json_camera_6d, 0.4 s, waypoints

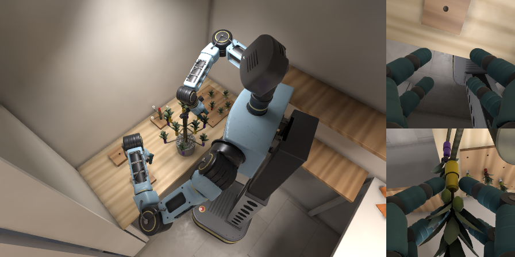R 42 -81 1110, 32 29 90, -62 -65 43, 13, tips 18 -13 130, 19 16 131, -19 8 128, -19 -9 128. L -241 179 1029, -1 56 83, 50 -72 48, 39, tips 19 28 131, 19 -28 131, -19 -28 131, -19 28 131. Base. Camera 1201, 1 -56 -83
{"right": {"position": [0.042, -0.081, 1.110], "rotation": [-0.714, 0.700, 0.030, -0.623, -0.654, 0.430], "gripper": 0.013, "thumb": [0.018, -0.013, 0.130], "index": [0.019, 0.016, 0.131], "middle": [-0.019, 0.008, 0.128], "ring": [-0.019, -0.009, 0.128]}, "left": {"position": [-0.241, 0.179, 1.029], "rotation": [-0.866, -0.419, 0.274, 0.500, -0.718, 0.485], "gripper": 0.039, "thumb": [0.019, 0.028, 0.131], "index": [0.019, -0.028, 0.131], "middle": [-0.019, -0.028, 0.131], "ring": [-0.019, 0.028, 0.131]}, "base": [0.000, 0.000, 0.000]}

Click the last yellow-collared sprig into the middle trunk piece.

{"right": {"position": [0.054, -0.096, 1.106], "rotation": [-0.713, 0.700, 0.032, -0.622, -0.653, 0.432], "gripper": 0.030, "thumb": [0.018, -0.024, 0.131], "index": [0.019, 0.023, 0.131], "middle": [-0.019, 0.023, 0.131], "ring": [-0.019, -0.024, 0.131]}, "left": {"position": [-0.241, 0.179, 1.029], "rotation": [-0.866, -0.418, 0.275, 0.500, -0.717, 0.485], "gripper": 0.039, "thumb": [0.019, 0.028, 0.131], "index": [0.019, -0.028, 0.132], "middle": [-0.019, -0.028, 0.132], "ring": [-0.019, 0.028, 0.131]}, "base": [0.000, 0.000, 0.000]}
